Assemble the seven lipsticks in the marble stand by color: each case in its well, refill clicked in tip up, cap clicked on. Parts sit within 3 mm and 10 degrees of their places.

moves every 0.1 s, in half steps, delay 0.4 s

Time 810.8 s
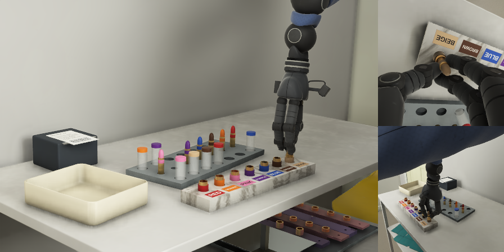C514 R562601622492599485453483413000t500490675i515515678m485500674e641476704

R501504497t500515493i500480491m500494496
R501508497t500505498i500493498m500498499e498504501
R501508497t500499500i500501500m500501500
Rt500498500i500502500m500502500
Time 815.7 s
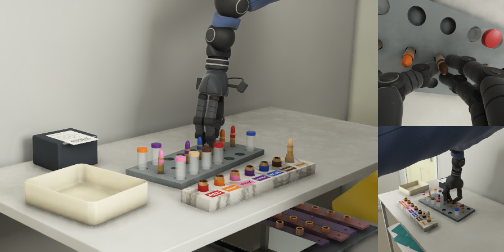C514 R515604645492598483459482411001t500487676i515515678m485506677e617478695

hold
R501494497
R501480497
R502466496
R515454486
R530450472
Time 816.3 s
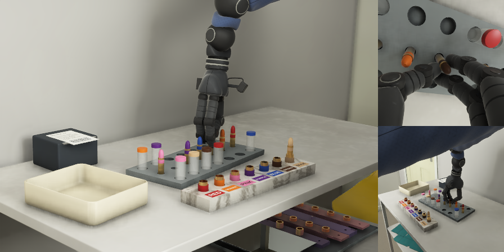C514 R515604645492598483459482411000t500490675i515516679m485500673e617478695

R551460454499500498500e528478506
R569472440e528482506
R578482432498500497500e531490511
R580486431e528496511
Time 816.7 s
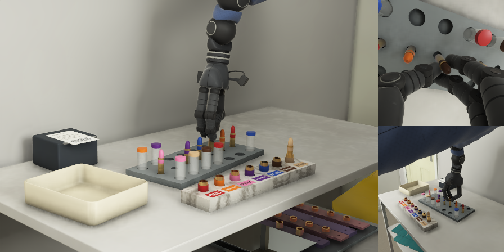C514 R516598644492598483459482411000t500490675i515516679m485500673e619475695

R580488431498500497500e525498510
R580488431e522498510
R576490433498500497500e519498507
R569490440t500521489i500473488e515498505
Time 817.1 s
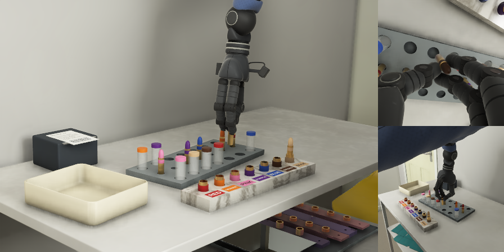C514 R529592633492598483459482411000t500490675i515516679m485500673e626470697

R551500456498500497500e508504505
R531506471
R515508486
hold
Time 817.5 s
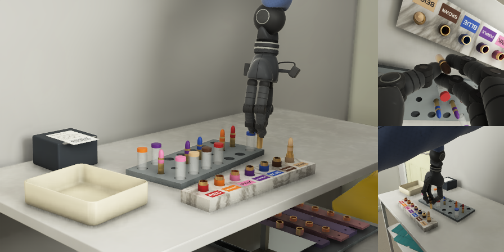C514 R546590619493598483459482411000t500490675i515516679m485500673e631469698

R501498497
hold
hold
R501504497
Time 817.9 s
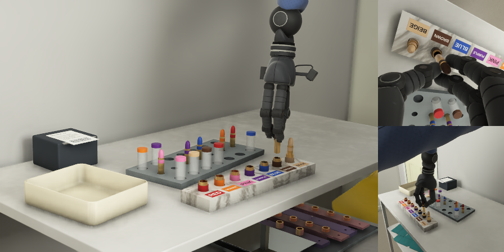C514 R553591612494598482458481411000t500489675i515516679m485500673e631469698

R502512496
R502514496
R501510497
R501508497
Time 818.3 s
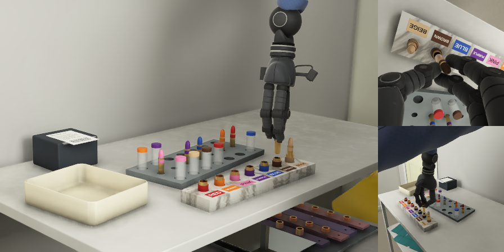C514 R553591612495598482458481411000t500489675i515516679m485500673e631469698

R502510499
R502514499
R501516497
R501518497i500472487
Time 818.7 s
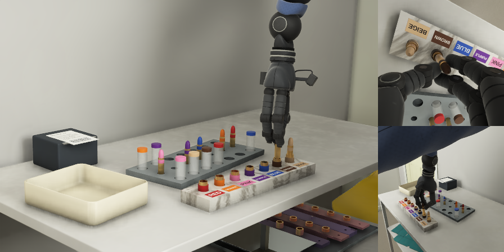C514 R553594612495598482458481411000t500489675i515516679m485500673e630471699

R501518497
R501516497
R501510497
R501504497e501502502
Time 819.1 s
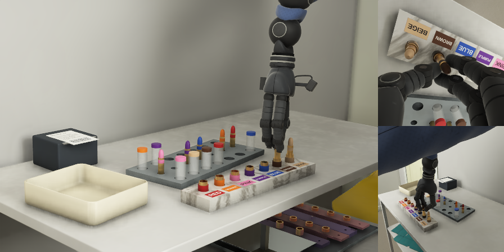C514 R553598612495598482458481411000t500489675i515516679m485500673e629473699

R501504497
hold
hold
R501504497
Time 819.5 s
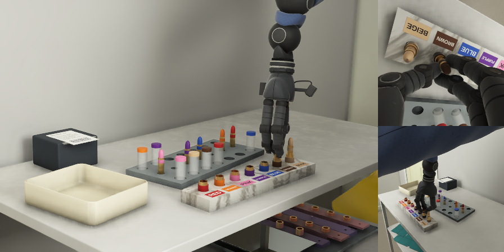C514 R553600612495598482458481411000t500490675i515516679m485500673e628475700

R501506497
R501510497
R501512497
Rt500520491i500472487
hold
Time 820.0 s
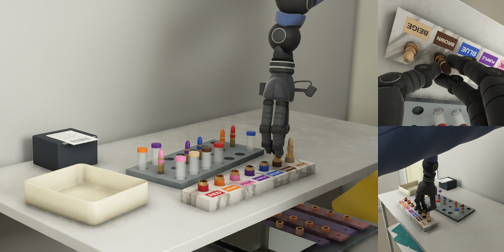C514 R553600612495598482458481411000t500490675i515516679m485500673e628475699

R501506497t500523488i500475490
R502500496
R502496496
R500492496
R500488496
R501486497
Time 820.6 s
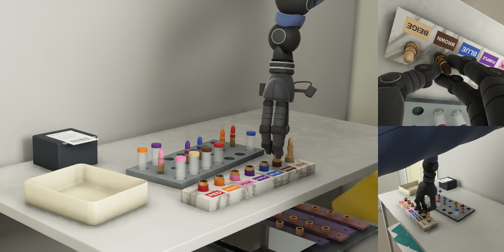C514 R553601612495598482458481411000t500490675i515516679m485500673e628475699

hold
R501494497
hold
hold
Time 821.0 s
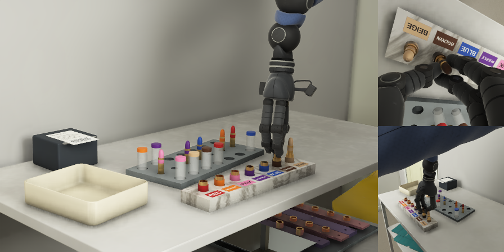C514 R553600612495598482458481411000t500490675i515516679m485500673e628475699

R501504497t500517492i500480492m500493497
R501508497t500506498i500493498m500498499
R501508497t500499500i500501500m500501500
Rt500498500i500502500m500502500
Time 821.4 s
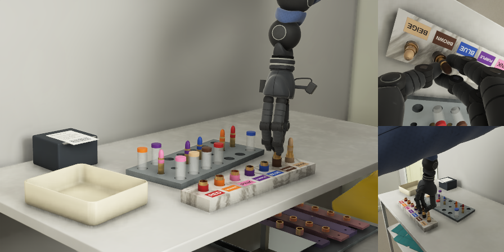C514 R553599612495598482458481411000t500490675i515517679m485500673e629474699

R501500497t500497500i500503500m500503500
R501498497t500496500i500504500m500504500
R501482497t500491500i500506499m500514502
R499466498i500502498m500515503e513480499
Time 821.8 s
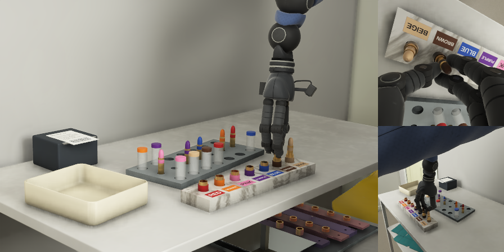C514 R553600612495598482458481411000t500489676i515518680m485501674e628475699

R484454505t500495501i500499499m500513504e511474495
R463456516t500498501e502478492
R435468529503502501500m500504502e485486488
R416482536m500502500e471494483
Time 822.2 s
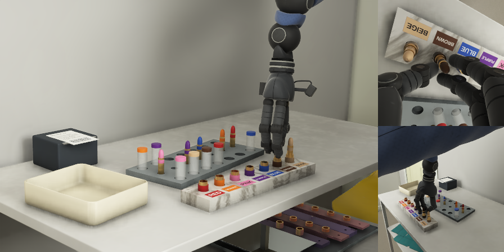C514 R553599612495598482458481411008t500484676i515522679m485506674e629475699

R407492540503502501500e461502482
R406496542503502501500m500501500e458504482
R408498541504502502500e456504478
R408498541505504504500e454504475
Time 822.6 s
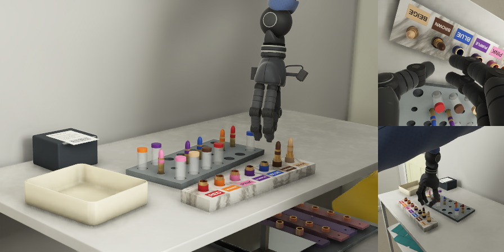C514 R546591616494598482458482411019t500478677i515521678m485519678e628469697

R411498539e454506475
R421498536504502502500
R442506527
R465512515
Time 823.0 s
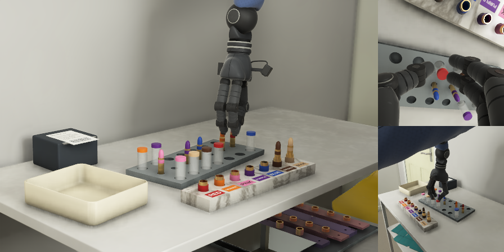C514 R526591625495598483457483411020t500478677i515521678m485520678e619469693

R486508504
hold
R501496497
hold
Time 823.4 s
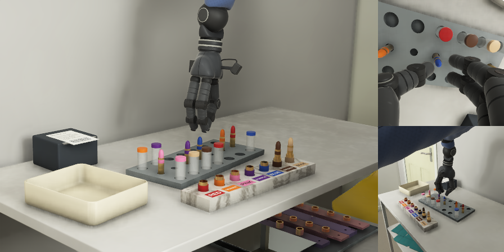C514 R509591633494599485455484412020t500478677i515521678m485521678e610470688

hold
hold
R501506497
R501518497
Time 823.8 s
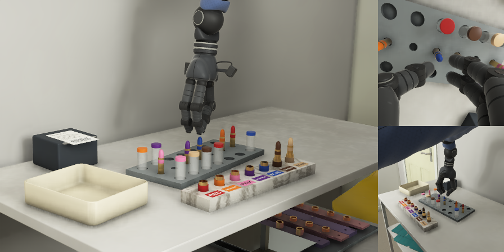C514 R507593634493599486455484412020t500478677i515521678m485521678e609471687

R501530497
R501536497e489522502
R501536497e488520500
R501528497
R502518499
